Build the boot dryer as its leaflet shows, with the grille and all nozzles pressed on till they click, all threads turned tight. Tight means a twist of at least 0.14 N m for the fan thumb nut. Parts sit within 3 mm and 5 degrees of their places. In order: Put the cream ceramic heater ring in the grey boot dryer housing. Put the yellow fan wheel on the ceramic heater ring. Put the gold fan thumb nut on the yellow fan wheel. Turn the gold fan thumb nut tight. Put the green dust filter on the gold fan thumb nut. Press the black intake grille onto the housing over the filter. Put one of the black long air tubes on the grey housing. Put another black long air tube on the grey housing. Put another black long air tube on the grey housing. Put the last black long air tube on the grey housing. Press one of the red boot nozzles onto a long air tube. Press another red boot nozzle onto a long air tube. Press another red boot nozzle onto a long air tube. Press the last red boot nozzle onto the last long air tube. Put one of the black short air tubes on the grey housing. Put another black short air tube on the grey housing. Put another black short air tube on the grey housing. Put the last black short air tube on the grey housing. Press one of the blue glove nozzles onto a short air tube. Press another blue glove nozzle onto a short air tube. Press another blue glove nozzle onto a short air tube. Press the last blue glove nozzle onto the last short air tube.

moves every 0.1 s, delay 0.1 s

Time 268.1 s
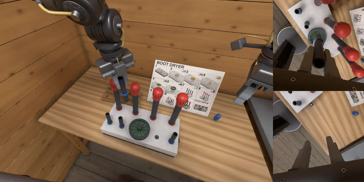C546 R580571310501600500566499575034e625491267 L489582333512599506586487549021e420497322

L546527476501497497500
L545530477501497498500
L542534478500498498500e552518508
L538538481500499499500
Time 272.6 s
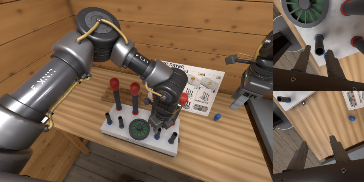C546 R591589319500600499558500582048e629502273 L526631315501600500584499555034e476532330

R526542522501492500500 L462463508
R525542522501492500500e509532515 L457465508e455468503
R526542522501492500500e509535515 L455467508
R527542522501492500500e507534514 L455468508
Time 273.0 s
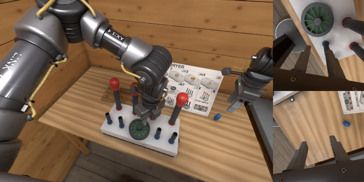C546 R602606327500600499548501588048e633513279 L511616318501600500584499555034e460519331

R528543522501492500500e506538513 L454468508
R526542522501492499500e504537513 L454468508
R526542522501492499500e502540514 L453468508
R526543522501492500500e499536514 L453468508
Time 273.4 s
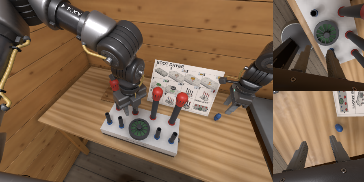C546 R612624336500600499538501593048e635527285 L493603321501600500584499555034e439508330

R526543522501492500500e497536513 L454470508
R525542521501492500500e494535514 L455470508
R523540520501492500500 L454468509
R520536518501493500500 L455469508
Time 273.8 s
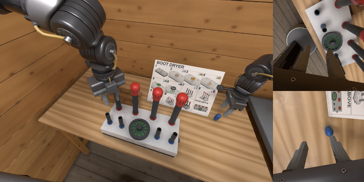C546 R623642344500600499527501596048e634543290 L474591325501600500584499555034e417501323

R515531513501495499500 L454470508
R510525510501496499500 L455470508e461490470
R505517506 L461473507e470485468
R502512502 L467477506e478486471
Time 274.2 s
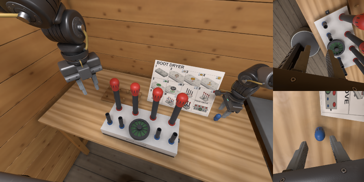C546 R629653349501600499520500598048e630552295 L456578328501600500584499555034e399496313

R500506500 L475482504
L482487503
R500500501 L489493502
R500500501
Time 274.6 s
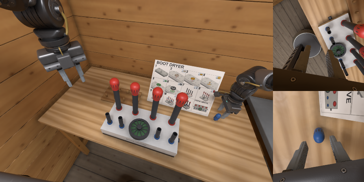C546 R629656350501600500520500598048e629554296 L447571330501600500584499555034e390493304

hold
L501499500
L501499500
R500508500500500501500
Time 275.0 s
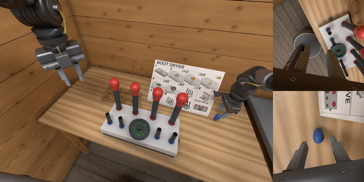C546 R629656350501600500520500598048e629554296 L446571330501600500584500555034e390492303

R500522500
R500533500
R500534500
R500526500
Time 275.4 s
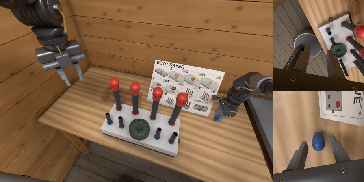C546 R629663350500600500520500598048e627559298 L446571330501600500584499555034e390492303

R500514500
R500505499
hold
hold
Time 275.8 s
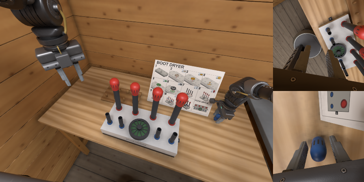C546 R629670350500600500520500598048e625565299 L446571330501600500584500555034e390492303

hold
R500500501500500501460
R500500500500500500460
R500500500500500500460
R500499500500500500468
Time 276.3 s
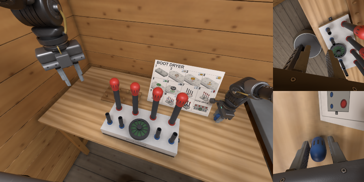C546 R629671350500600500520500598033e625565298 L446571330501600500584500555034e390492303

hold
hold
hold
hold
R500493499
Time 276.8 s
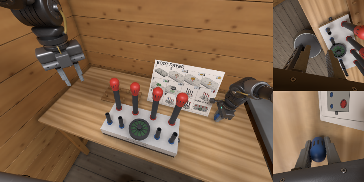C546 R629670350499600500520500598027e625565298 L446571330501600500584500555034e390492303

R499484499500501500500
R497473497500503500500
R494466494500504500500
R488459489500505500500
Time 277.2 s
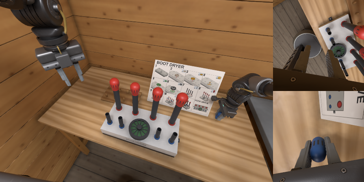C546 R628663349500600500523500597027e627561297 L446571330501600500584500555034e390492303

R481457483499506500500
R475458478499506500500
R471463473499507500500
R467467470499507500500
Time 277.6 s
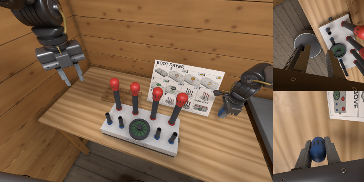C546 R621646342500600500530500595027e634549291 L446571330501600500584500555034e390492303

R465471469499507501500e509482487
R464474468499506501500e506484490
R462476468499507501500e502484494
R460477469499507500500
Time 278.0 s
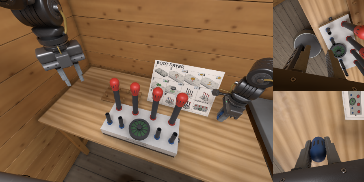C546 R606634330500600501539500592027e639541285 L446571330501600500584500555034e390492303

R458477471499507500500
R456477475499506500500e486479511
R453477479499507501500e478472516
R452478483499507501500
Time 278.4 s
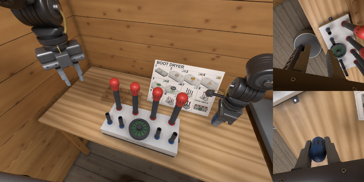C546 R589625319500600501548499588027e636534286 L446571330501600500584500555034e390492303

R451479485499507500500
R449480487499506500500
R449482489499506500500
R448486489499507501500e458482524
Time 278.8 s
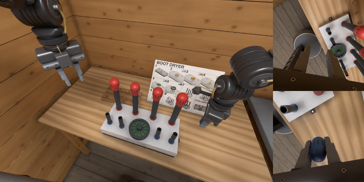C546 R570616313500600500556500583027e625525294 L446571330501600500584500555034e390492303

R448492489500507501500e456486524
R454504490500506501500
R464516492500505500500
R477524495499505500500
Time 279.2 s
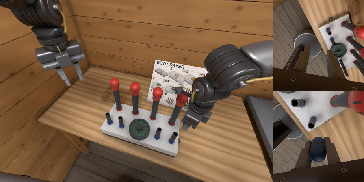C546 R550615309500600500563500578027e608520305 L446571330501600500584499555034e390492303

R489524498
R497520500500502501500
R500514500
R501507499
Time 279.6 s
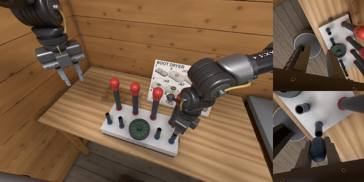C546 R545624308500600499566501575027e600528311 L446571330501600500584500555034e390492303

hold
hold
hold
hold
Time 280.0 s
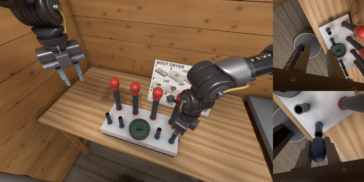C546 R546625308499600499566501575027e601529311 L446571330501600500584499555034e390492303

R500507501
R499514502500500499500
R499515501
R499512501
R500510500
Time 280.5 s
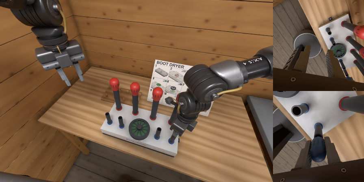C546 R545629309500600499566500575027e599533313 L446571330501600500584500555034e390492303

R501510500
R501510500
R500511500
R500510500
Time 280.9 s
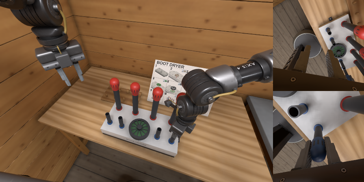C546 R545634309500600499566500575027e599537314 L446571330501600500584500555034e390492303

R500511500
hold
R501511500
hold
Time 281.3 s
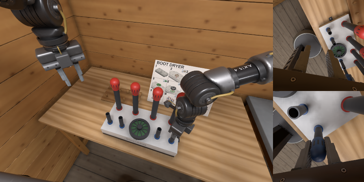C546 R545635310501600500566500575027e599538315 L446571331501600500584499555034e390493304

hold
hold
R501503500500500500500
R501496500
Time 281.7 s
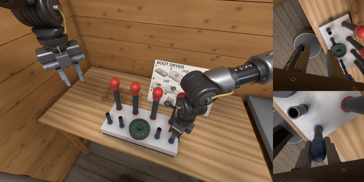C546 R545635310500600500566500575027e599538315 L446571331501600500584499555034e390493304

R500494501e498491499
R500495500
hold
hold
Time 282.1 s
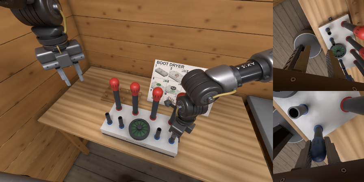C546 R545633309500600499566500575027e598536313 L446571330501600500584500555034e390492303

hold
hold
R500502500 L495503507503504500510
R500504500 L488505513506508500500
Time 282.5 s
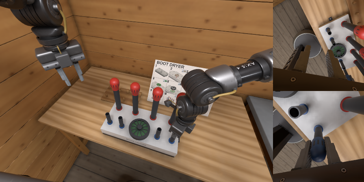C546 R545633309500600500566500575027e598536314 L446571330501600500584499555034e390492303

R500504500 L482508519509513499500
R500503500500500499513 L479509522511515499500
L477510524511516498500
R500499500 L478510525511517498500
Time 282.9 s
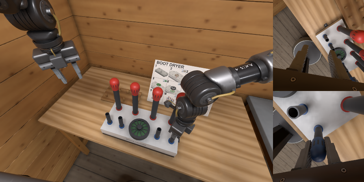C546 R545635309500600500566500575027e598537314 L440574337503599511591493540044e384496302

R500491500 L479510525511517497500e471522489
R500480500 L480509524512517496500e470524487
R500467500 L479508523511516495500e469527486
R501458499 L479509523511516495500
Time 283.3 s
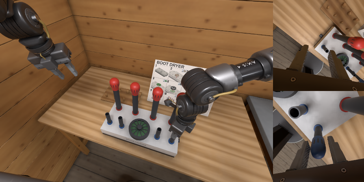C546 R545631309501600500566500575040e598534313 L432578347511596524598485516044e372505298

R509452499 L479509523510516494500
R519450500 L480509523510517493500
R529450501500500501500 L481509523510517493500e476539487
R534451501 L482508523510517493500
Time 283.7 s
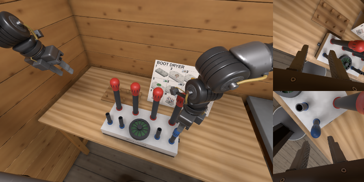C546 R549612309501600500566499575040e605519306 L423582357526591532596476490044e361518292

R536453500e533463456 L481508522509516492500
R536453501e527461453 L480508522508517491500
R536454501e524467453 L479509521507517491500
R535456501e519471455 L480508521507516491500
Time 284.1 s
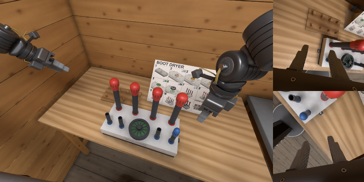C546 R563593309500600501566500575040e618504288 L415585367544583535588468465044e354531288

R533460501e514476460 L483507519506514492500
R528466501e508479466 L487505515505511493500e501511507
R522474501e502482473 L494503508503507496500
R516480501e500486480 L497501503
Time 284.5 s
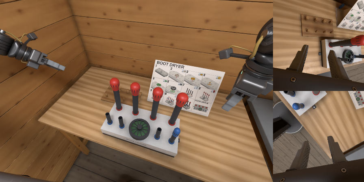C546 R576576310500600500566500575040e625495272 L408588374560574530575462446044e354535290

R508489500
hold
R501500500
hold
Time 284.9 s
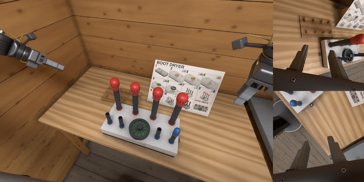C546 R580571310500600500566500575040e625491266 L408588375562573530573462443044e354536291

hold
B499500497
B495500486
B489500471
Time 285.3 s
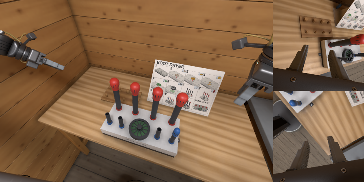C546 R580571310500600500566500575040e625491266 L408588375562573530573461443044e354536290

R502500498 L503499499 B483501455
B478501441
R503499496 L504498498 B475502432
B473502425
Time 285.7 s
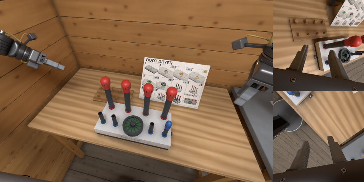C547 R580571310500600500566500575040e625491266 L408588375562573529573461443044e354536290

B472502423
R499500500 B471502423
L499500500 B472502426
B476502434
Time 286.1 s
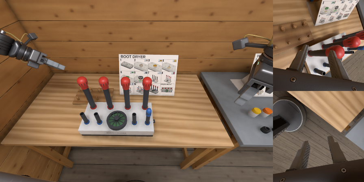C546 R580571309500600500566500575040e625491266 L408588375561573530573461443044e354536291

B480502445
L499501501 B484501458
R498500503 L497502502 B489501474
L496502501 B496501490
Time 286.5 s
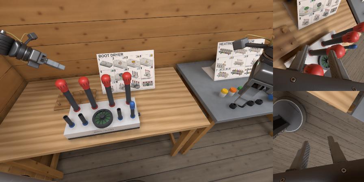C546 R580571310500600500566500575040e624491266 L408588375561573530573462443044e353536291

R497500502 L496501500 B506501499
B519501502
B532501501
B544501500
